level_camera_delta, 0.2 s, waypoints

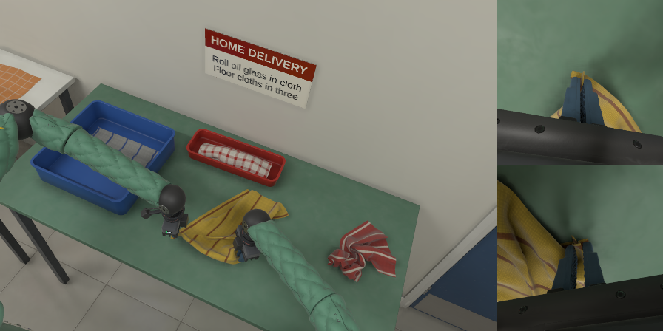R 76 1275 627, -16 99 -5, 31 0 -95, 10. L -150 1236 685, 0 100 1, 14 -1 99, 3. Camera 2140, 6 78 63, 100 -8 0

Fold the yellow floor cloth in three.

R499504501500500500497 L500500500500500500501
